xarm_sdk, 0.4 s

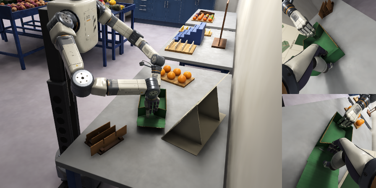R 530 -221 895, 2 -13 -99, -10 99 -13, 40, tips 15 19 124, 21 74 125, 4 74 125, -13 75 122, -28 77 109. L 501 30 872, 0 0 -100, -3 100 0, 3, tips 16 -35 124, 22 -53 125, 3 -52 124, -13 -50 122, -28 -49 109. Base. Camera 700 -1262 1624, -17 85 -50, 97 22 4
right.set_servo_cartesian([530.3, -220.7, 895.4, -172.4, 0.2, -174.3])
right.set_gripper_position(352)
right.move_thumb(14.9, 19.4, 124.1)
right.move_index(20.7, 74.1, 125.0)
right.move_middle(3.7, 74.4, 125.0)
right.move_ring(-12.7, 74.9, 121.8)
right.move_little(-27.6, 76.7, 109.0)
left.set_servo_cartesian([500.5, 29.7, 871.7, 179.8, -0.1, -178.5])
left.set_gripper_position(27)
left.move_thumb(15.8, -34.9, 124.1)
left.move_index(21.8, -53.5, 125.5)
left.move_middle(3.1, -52.4, 124.1)
left.move_ring(-12.5, -50.4, 121.8)
left.move_little(-28.2, -49.5, 109.0)
base.move(0.0, 0.0, 0.0)

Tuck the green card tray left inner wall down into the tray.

right.set_servo_cartesian([532.8, -248.5, 906.5, -173.6, 0.2, -174.3])
right.set_gripper_position(354)
right.move_index(20.7, 74.3, 125.0)
right.move_ring(-12.7, 75.1, 121.8)
right.move_little(-27.6, 76.8, 109.0)
left.set_servo_cartesian([500.5, 29.7, 871.8, 179.8, -0.1, -178.4])
left.set_gripper_position(0)
left.move_thumb(18.9, -72.9, 104.1)
left.move_index(18.9, -31.3, 114.4)
left.move_middle(4.3, -44.7, 119.9)
left.move_ring(-11.8, -43.8, 118.3)
left.move_little(-28.3, -49.3, 108.9)
base.move(0.0, -0.1, 0.0)
